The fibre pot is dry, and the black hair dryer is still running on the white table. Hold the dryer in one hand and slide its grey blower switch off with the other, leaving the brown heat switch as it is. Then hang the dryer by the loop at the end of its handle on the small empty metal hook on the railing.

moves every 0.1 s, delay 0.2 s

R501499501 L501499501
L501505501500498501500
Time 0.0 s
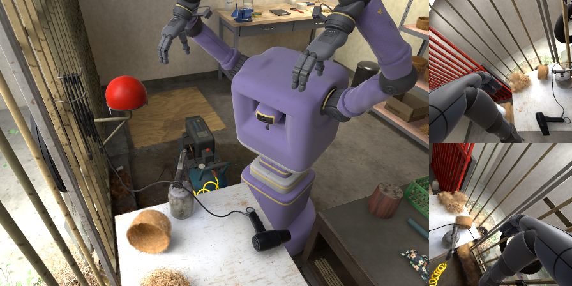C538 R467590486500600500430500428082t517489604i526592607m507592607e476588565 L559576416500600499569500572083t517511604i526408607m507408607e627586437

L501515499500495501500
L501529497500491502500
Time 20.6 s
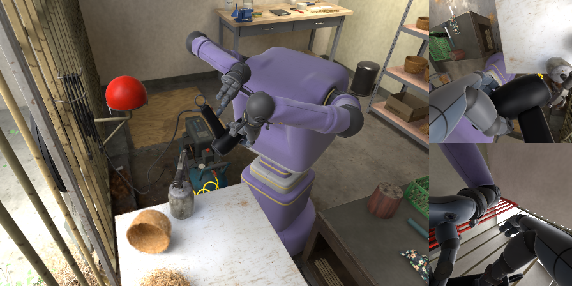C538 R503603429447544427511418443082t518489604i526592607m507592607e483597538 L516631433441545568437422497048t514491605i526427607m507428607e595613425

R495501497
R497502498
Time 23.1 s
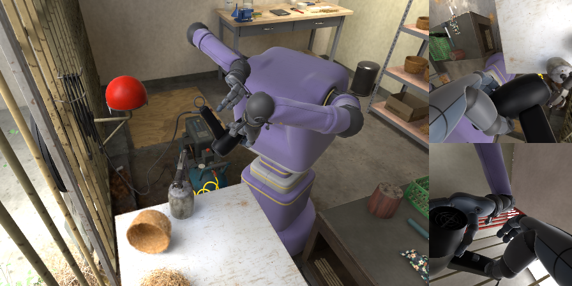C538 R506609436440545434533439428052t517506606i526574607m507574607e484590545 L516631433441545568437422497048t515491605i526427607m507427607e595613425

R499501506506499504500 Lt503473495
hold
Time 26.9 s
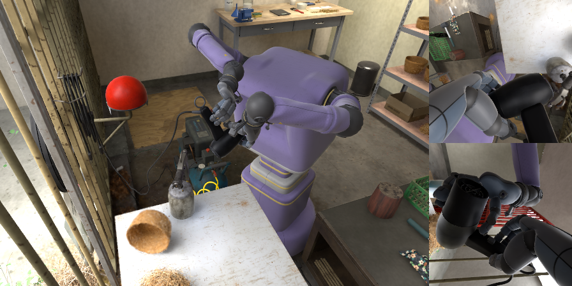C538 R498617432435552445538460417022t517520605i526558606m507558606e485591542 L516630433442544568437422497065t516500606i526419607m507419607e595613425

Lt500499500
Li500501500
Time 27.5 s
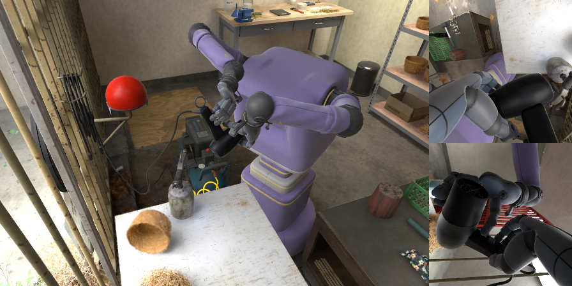C538 R498617432435552445538461416022t517520605i526558606m507558606e485591542 L516631433442545568437422497067t517501606i526418607m507418607e595613425

L515489486501500501500
R499497502 L519488482502499503500
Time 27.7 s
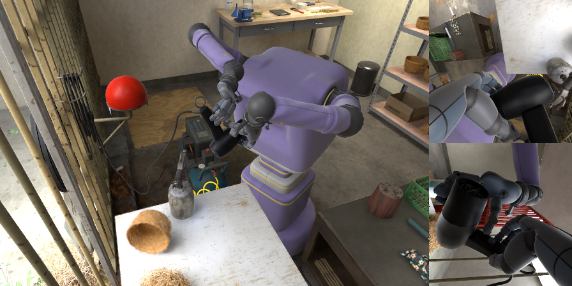C538 R498617432435552445538461417022t517520605i526558606m507558606e485591542 L517630432442545568437422497076t517506605i526414607m507414607e595613425

R491498504500501501500 L523488478505499508500
R482499507501503502500 L525490476507498511500t500501500
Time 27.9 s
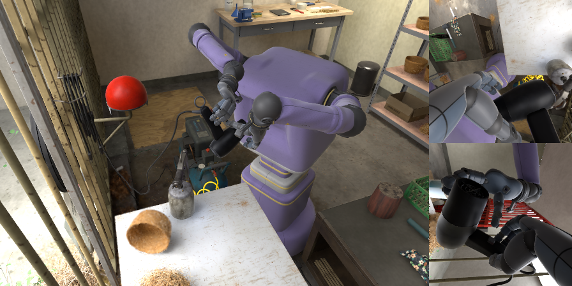C538 R498617432435552445539461417022t517520605i526558606m507558606e485591542 L520627428441543568438422496083t517510604i526409607m507409607e597613424

R470500512503506504500e494499510 L524492477508498512500
R460500515504507506500e493498513 L522492480508498512500e521509492
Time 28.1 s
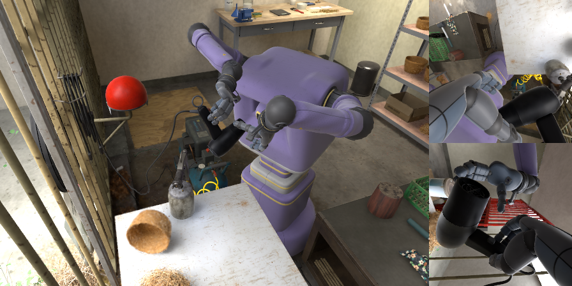C538 R496617433433552446538461416022t517520605i526558606m507558606e484591543 L525625423438536569443418492083t517510604i526409607m507409607e601614422

R454501518504508506500e491499514 L517493485506498509500
R452501519504509506500e490501514 L511495491504499506500
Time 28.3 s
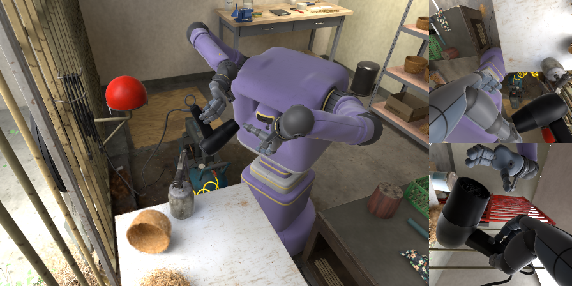C538 R488618435429551451535465413022t517520605i526558606m507558606e483591545 L530623417434526570451414486083t517511604i526409607m507409607e607616420

R452502519504509507500e491502512 L505498497
R451503519504509507500e491503511 L502499500
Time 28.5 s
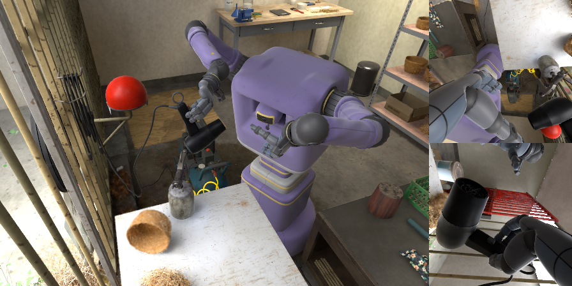C538 R478618439424549457531469410022t517520605i526558606m507558606e481590549 L533622414431519570457412481083t517511604i526409607m507409607e612617419

R452502520504508507500
R452503521505509507500
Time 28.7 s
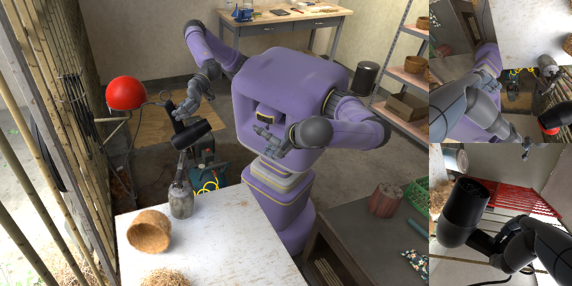C538 R467619443419546464527474407022t517520605i526558606m507558606e479590552 L534622413431517570458411480083t517511604i526409607m507409607e613618418

R453504521505509507500e485513508
R453504521504509507500
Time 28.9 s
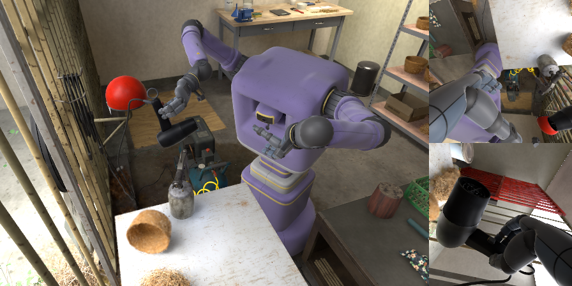C538 R456620447414542470522478405022t517520605i526558606m507558606e477591555 L534622413431517570458411480083t517511604i526409607m507409607e613618418

R453505521504509507500
R454506522504509507500e485518505
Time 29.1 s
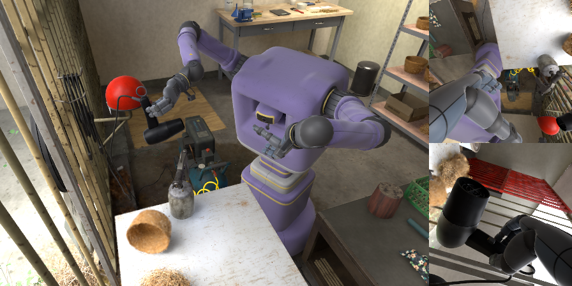C538 R446621452411539478517483403022t517520605i526558606m507558606e474593557 L534622413431517570458411480083t517511604i526409607m507409607e613618418

R455506522504508507500
R454507523505509507500e486519505
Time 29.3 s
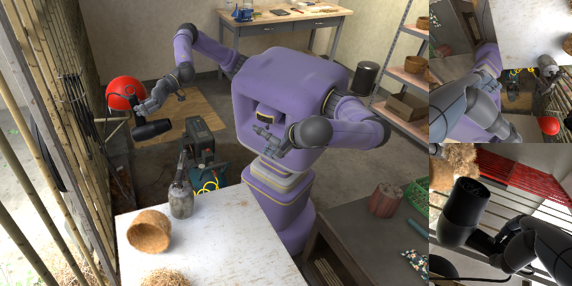C538 R435623456407534485511487401022t517520605i526558606m507558606e471596559 L534622413431517570458411480083t517511604i526409607m507409607e613618418

R454505523505509507500e488518504
R455507523504509507500
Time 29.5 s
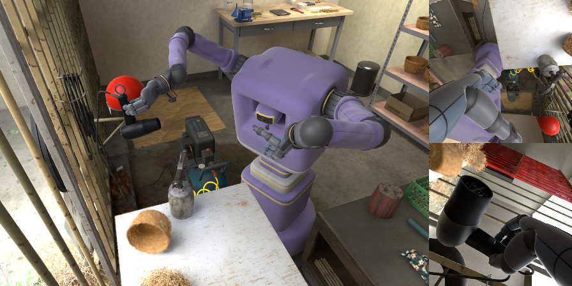C538 R425625461405530492505491401022t517520605i526558606m507558606e468600561 L534622413431517570458412480083t517511604i526409607m507409607e613618418

R458507522504508507500e490518502
R462506521504507506500e490519501
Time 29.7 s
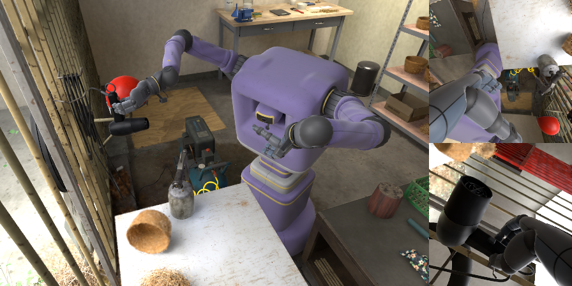C538 R414627466403525500499495400022t517520605i526558606m507558606e465603563 L534622413431517570458411480083t517511604i526409607m507409607e613618418

R470505517503506505500
R480503512502504504500
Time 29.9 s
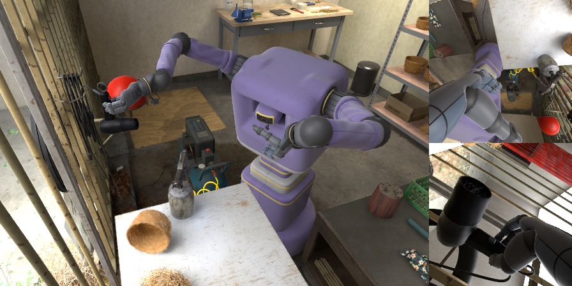C538 R405629471402520506493498400022t517520605i526558606m507558606e463607564 L534622413431517570458411480083t517511604i526409607m507409607e613618418

R492500506501502502500
hold
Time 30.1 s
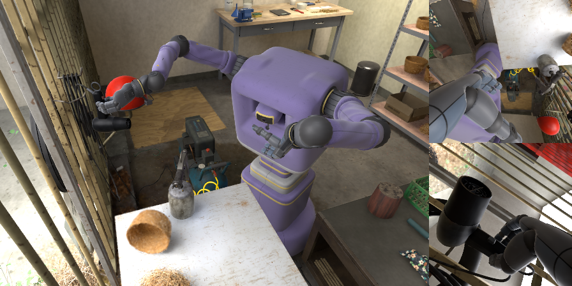C538 R399630474402517511489499401022t517520605i526558606m507558606e461610565 L534622413431517570458412480083t517511604i526409607m507409607e613618418

hold
hold
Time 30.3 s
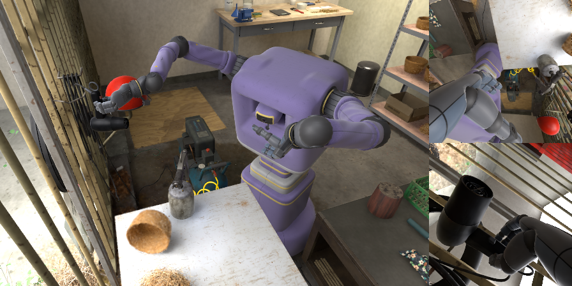C538 R397630475402516512488500401022t517520605i526558606m507558606e461611565 L534622413431517570458412480083t517511604i526409607m507409607e613618418

R501498501
R501497501
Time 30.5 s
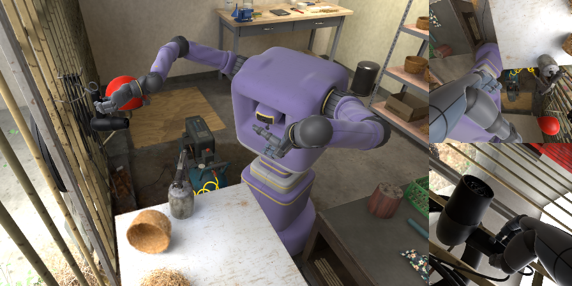C538 R398630475402516512488500401022t517520605i526558606m507558606e461611565 L534622413431517570458411480083t517511604i526409607m507409607e613618418

R502497500
R502497500
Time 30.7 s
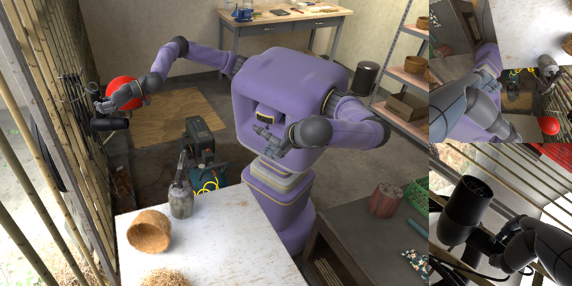C538 R397630475402516512488500401022t517520605i526558606m507558606e461611565 L534622413431517570458411480083t517511604i526409607m507409607e613618418

hold
hold
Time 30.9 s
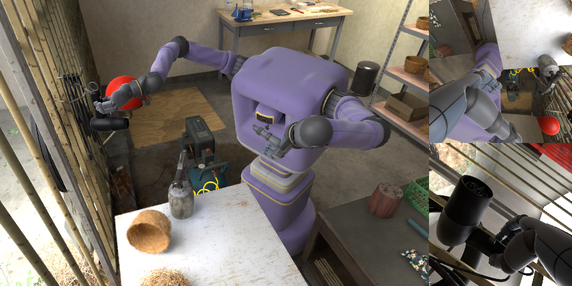C538 R398630475402516512488500401022t517520605i526558606m507558606e461611565 L534622413431517570458411480083t517511604i526409607m507409607e613618418

hold
hold
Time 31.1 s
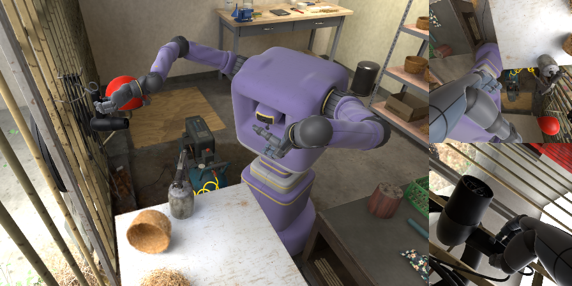C538 R398630475402516512488500401022t517520605i526558606m507558606e461611565 L534622413431517570458411480083t517511604i526409607m507409607e613618418

hold
hold
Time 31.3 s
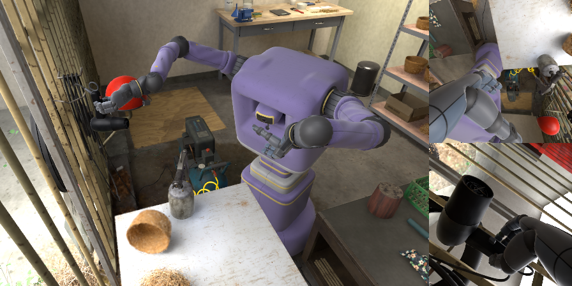C538 R398630475402516512488500401022t517520605i526558606m507558606e461611565 L534622413431517570458412480083t517511604i526409607m507409607e613618418

R497500495500502502500
R492503488500504503500
R490505485500503502500
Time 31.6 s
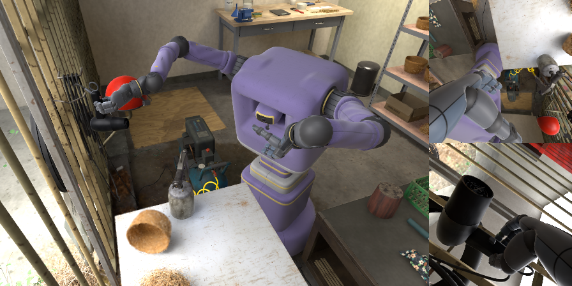C538 R398630475402516512488500401022t517520605i526558606m507558606e461611565 L534622413431517570458412480083t517511604i526409607m507409607e613618418

R491503486500502502500
R492502488
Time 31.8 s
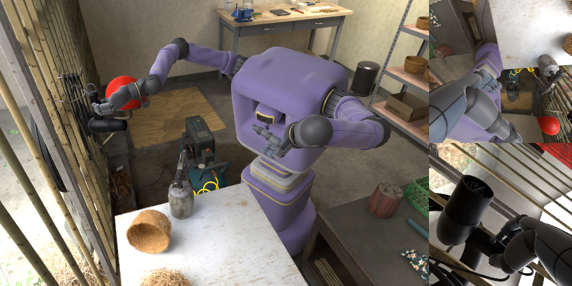C538 R396631472402514515485500401022t517520605i526558606m507558606e461612560 L534622414431517570458411481083t517511604i526409607m507409607e613618418

R492502489
R492502489
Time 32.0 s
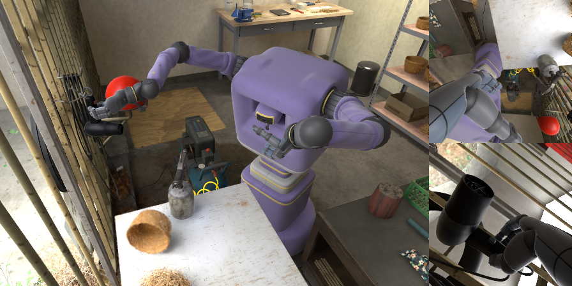C538 R393633469402513517483499401022t517520605i526558606m507558606e462614556 L534622413431517570458412480083t517511604i526409607m507409607e613618418

R493503489
R495504492
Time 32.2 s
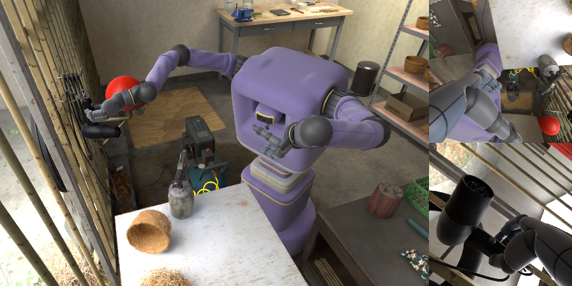C538 R391634466402513517483499401022t517520605i526558606m507558606e463616552 L534622413431517570458411480083t517511604i526409607m507409607e613618418

R497505496
R499505498
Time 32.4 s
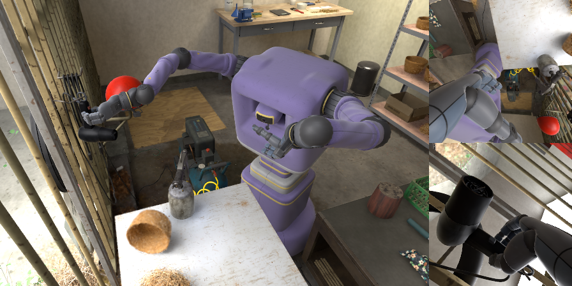C538 R389635464402513517483499401022t517520605i526558606m507558606e464618548 L534622413431517570458411480083t517511604i526409607m507409607e613618418

R500504500
hold
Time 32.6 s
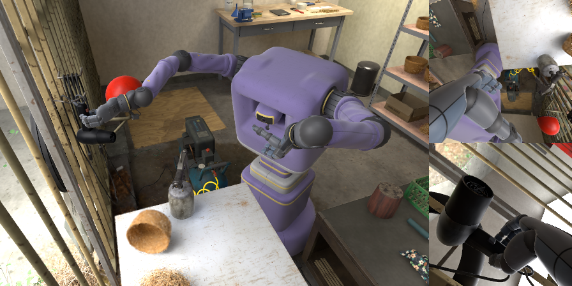C538 R388636462402513517483499401022t517520605i526558606m507558606e464620546 L534622413431517570458411480083t517511604i526409607m507409607e613618418

R501500502
hold
